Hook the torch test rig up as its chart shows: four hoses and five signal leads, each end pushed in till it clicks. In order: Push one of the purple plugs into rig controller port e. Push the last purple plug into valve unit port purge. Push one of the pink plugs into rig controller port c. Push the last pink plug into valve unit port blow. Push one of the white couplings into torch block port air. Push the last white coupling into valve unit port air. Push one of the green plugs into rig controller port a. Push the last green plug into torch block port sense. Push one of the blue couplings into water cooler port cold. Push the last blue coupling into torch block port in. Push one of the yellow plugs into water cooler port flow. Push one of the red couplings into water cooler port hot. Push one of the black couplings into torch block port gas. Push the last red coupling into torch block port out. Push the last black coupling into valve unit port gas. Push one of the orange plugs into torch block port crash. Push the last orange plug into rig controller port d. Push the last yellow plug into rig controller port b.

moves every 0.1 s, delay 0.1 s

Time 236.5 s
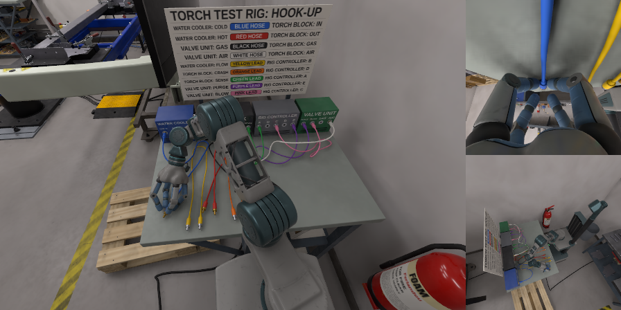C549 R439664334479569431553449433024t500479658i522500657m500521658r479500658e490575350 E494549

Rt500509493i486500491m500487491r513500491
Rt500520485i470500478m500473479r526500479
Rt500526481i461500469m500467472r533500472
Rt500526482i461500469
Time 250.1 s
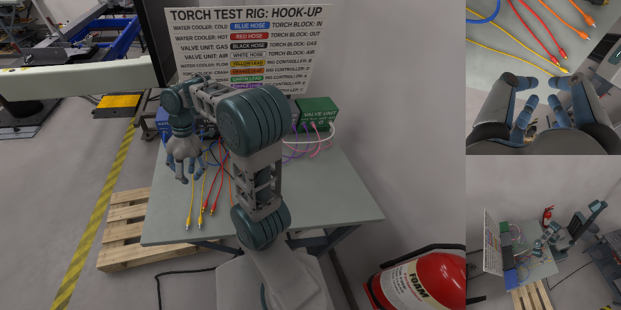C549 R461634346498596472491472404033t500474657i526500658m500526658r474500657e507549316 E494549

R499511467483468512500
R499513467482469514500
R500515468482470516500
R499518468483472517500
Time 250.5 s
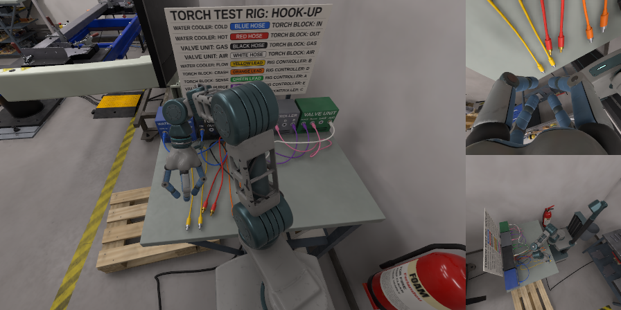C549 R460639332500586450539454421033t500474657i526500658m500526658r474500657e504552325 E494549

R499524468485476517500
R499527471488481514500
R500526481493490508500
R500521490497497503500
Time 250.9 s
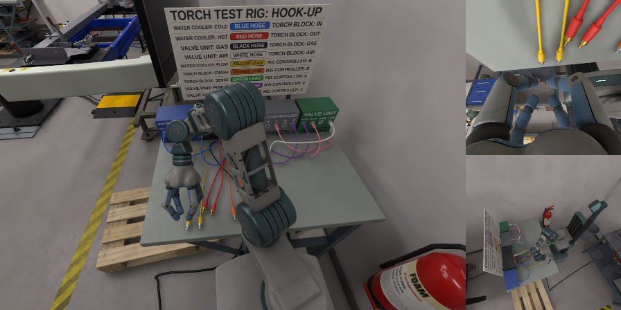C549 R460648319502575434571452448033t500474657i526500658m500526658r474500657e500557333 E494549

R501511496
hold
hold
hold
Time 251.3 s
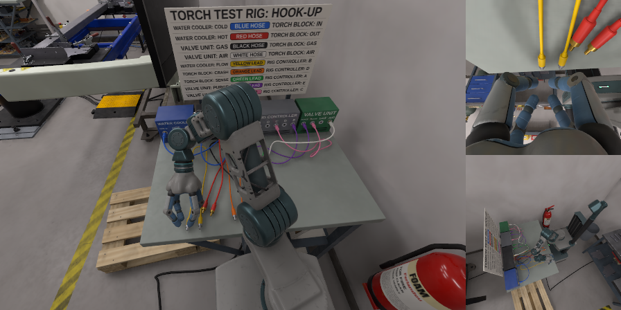C549 R461653317502574433572452450033t500474657i526500658m500526658r474500657e498558335 E494549

hold
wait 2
R499506504499500500500
R498512508497500500500
R499517510496500500500
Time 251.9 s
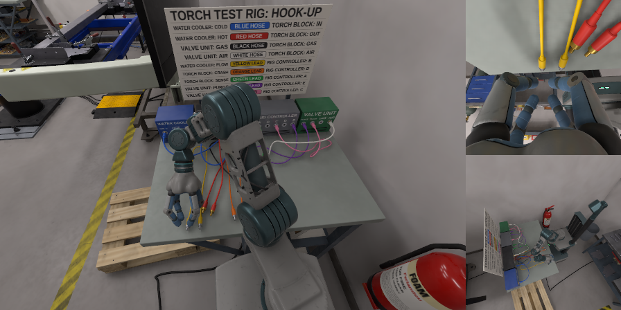C549 R460654319502573432572452450033t500474657i526500658m500526658r474500657e498559336 E494549

R499518509495500501500
R499517506
R500515504
R500510501
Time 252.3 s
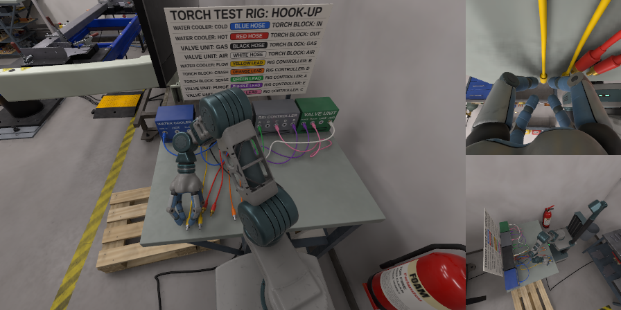C549 R460661322502569428572449453033t500474657i526500658m500526658r474500657e494566343 E494549

R500506501
hold
R500502500
Rt500498501i503500501
hold
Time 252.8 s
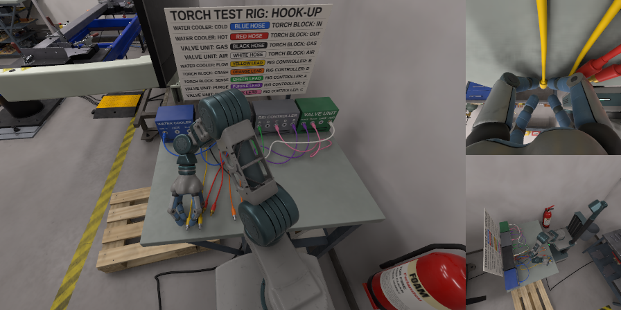C549 R460663322502570428572450453032t500476657i524500657m500526658r474500657e494567345 E494549

Rt500497501
Ri504500501
hold
R500502500t500510501i491500501m500488500r511500500
R500503500
Rt500507500i493500500m500492499r508500500
R500502499t500507494i486500491m500487491r513500492
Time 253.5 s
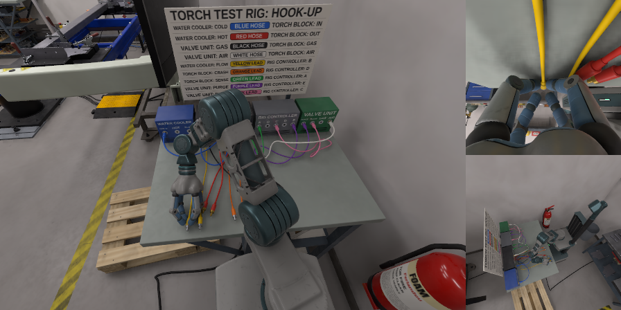C549 R460664322502570428572450453017t500481659i520500658m500517658r482500657e494567345 E494549

Rt500519486i470500478m500474479r526500480
Rt500526480i461500468m500466471r534500471
Rt500524484i465500473m500475479r526500479
R500498500t500517490i472500481m500483488r518500487
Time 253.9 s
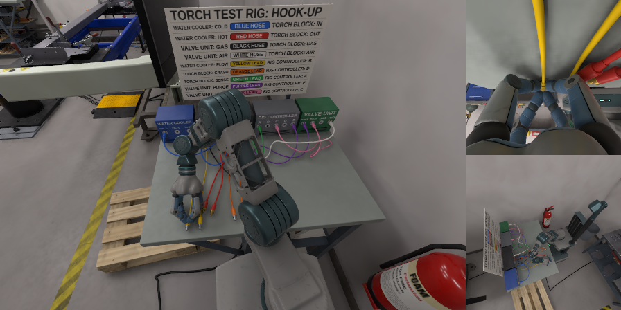C549 R460664322502570428572449453007t500482655i518500656m500508651r491500651e494567345 E494549

R500490502501501499500t500512494i480500488m500490494r510500493
R500480505502503497500t500509496i484500491m500494497r506500496
R499472511506510492500m500494496e507481481
R498470517511517486500t500511494i481500489m500491494r510500494e508476474
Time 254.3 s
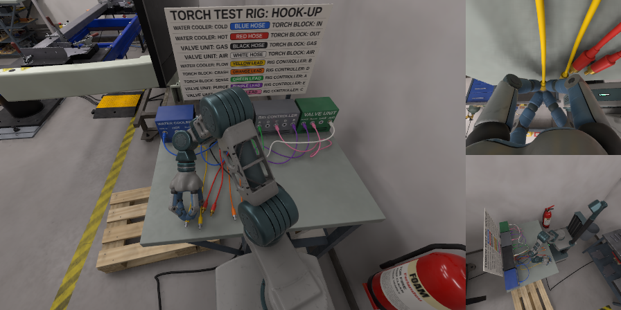C549 R460659324501571430569448449009t500481656i519500656m500509651r489500652e495565343 E494549

R497472520514523482500t500514492i477500486m500486491r514500491
R497476523516526482500t500517490i472500482m500483488r518500487
R497480526516528483500t500520488i469500478m500479484r522500484
R497483526516529484500t500522486i465500474m500476481r525500480
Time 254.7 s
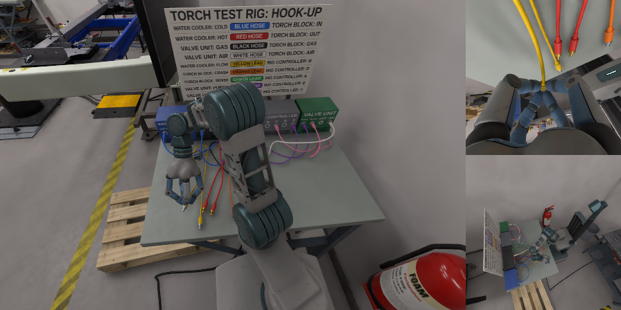C549 R458648333499585447533451419008t500482655i518500655m500508651r490500651e499556331 E494549

R496485528516530486500t500524484i462500470m500473478r528500477
R496487528516531488500
R496488529516532491500t500524485
R496489530517532492500
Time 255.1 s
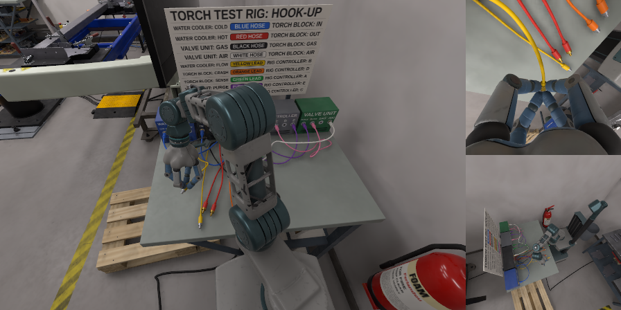C549 R456642346497595470484469406006t500482654i518500655m500507650r491500651e502551321 E494549

R496491530517532494500
R496493530516533496500
R496494530516534499500
R496495531517534500500e494499484
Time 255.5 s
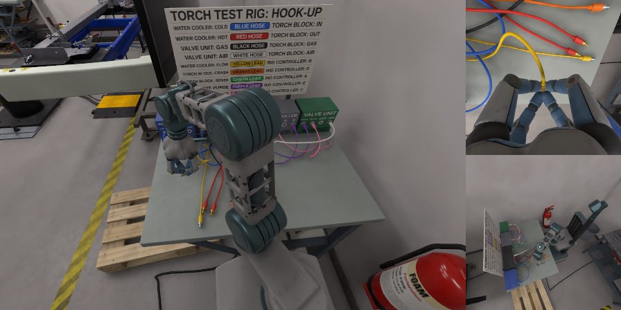C549 R454639359495600494439492421006t500482654i518500655m500507650r491500651e503549313 E494549

R496496531517533502500e491499486
R496498531516533504500e491500489
R497500531516533507500
R497501531516533509500
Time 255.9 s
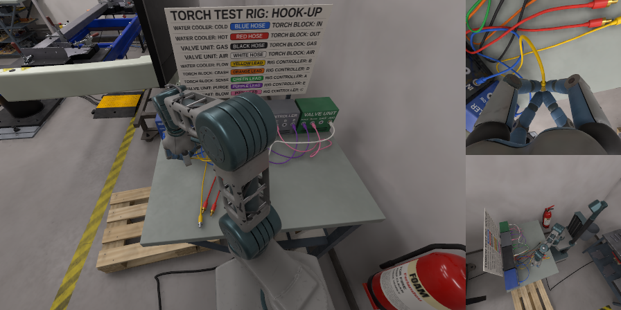C549 R452637373493598520409502459006t500482654i518500655m500507650r491500651e501548308 E494549

R496501531516532511500
R496503532516531512500
R496505532516530514500
R496507531516529517500
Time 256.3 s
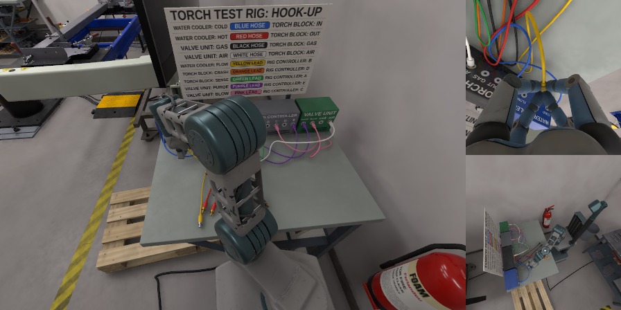C549 R450637387492589544401489505006t500482654i518500655m500507650r491500651e497549307 E494549

R496508531516528519500
R496511533515526519500
R495517538512520516500
R495521541509513512500
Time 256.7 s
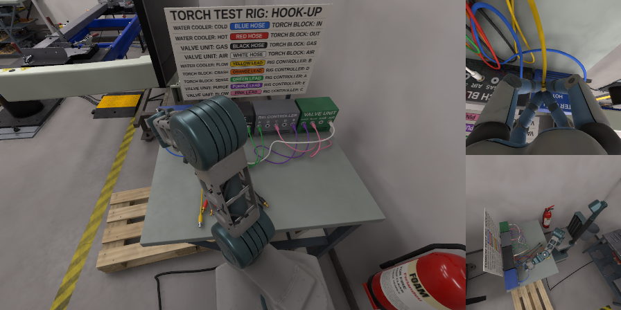C549 R448641401491576565416459537006t500482654i518500655m500507650r491500651e490551310 E494549

R497520535505507506500
R498516523502502502500t500523486i462500470
R499509511
hold
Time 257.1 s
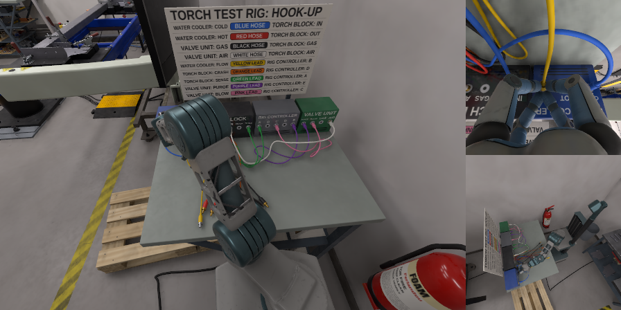C549 R447648414492571569424450542006t500482654i518500655m500507650r491500651e483557321 E494549

R500501500t500521487i464500472m500477481r525500480
Rt500516492i471500480m500483488r518500487
Rt500510496i478500487m500490494r511500493
Rt500507497i483500490m500495497r506500496
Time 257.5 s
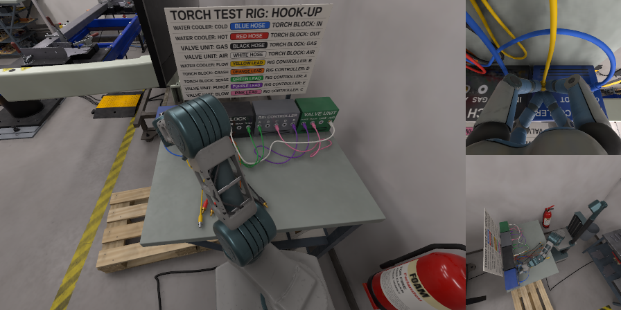C549 R447648414491571570424450541007t500482655i518500655m500508650r490500651e483558322 E494549

Rt500508496r507500496
hold
Rt500511495i485500492m500493496
hold
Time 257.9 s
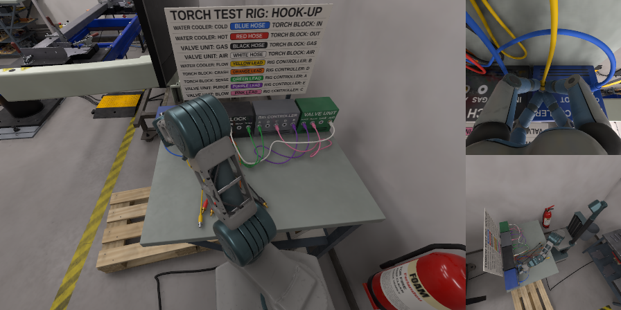C549 R447648414491571570424450541011t500479656i516500654m500509651r489500652e483558322 E494549

hold
hold
hold
R499500502
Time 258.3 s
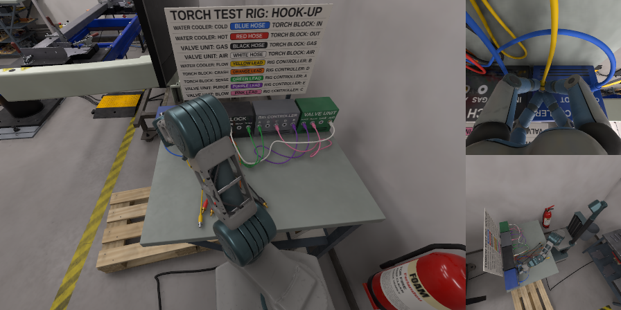C549 R447648414491571570424450541011t500479656i516500654m500509651r489500652e483558322 E494549

R498500504499499500500
R498500505
R500500506
R500500505
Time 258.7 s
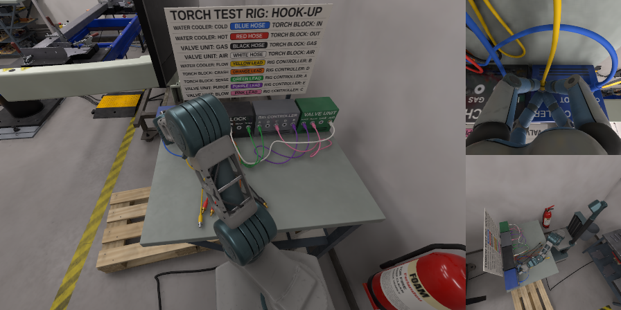C549 R446649416491572569423451541011t500479656i516500654m500509651r489500652e483558323 E494549

R500500504
R500499503
R500499504t500514493i484500491m500491494r510500494
Rt500517491i479500488m500487491r514500491
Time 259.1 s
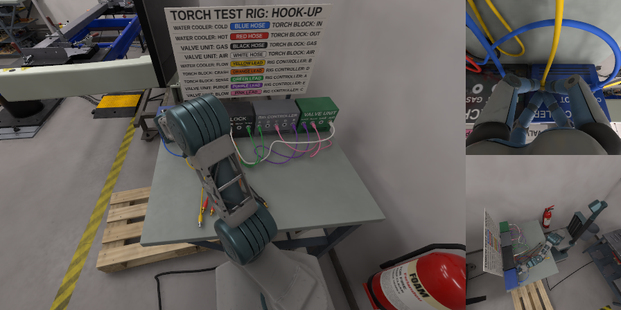C549 R446648417491572569423451541011t500479656i516500654m500509651r489500652e483559325 E494549

Rt500520489i475500484m500483488r518500487
Rt500522487i472500481m500480485r522500484
Rt500525485i469500477m500477482r525500481
Rt500527482i466500473m500474478r528500477
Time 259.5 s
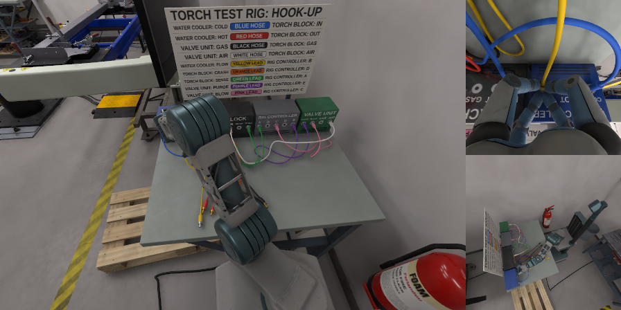C549 R446648418491572569423451541009t500480656i515500654m500508650r490500651e483559325 E494549

Rt500527483r528500478
R501500502m500474479
R501500504i467500474
R500500505
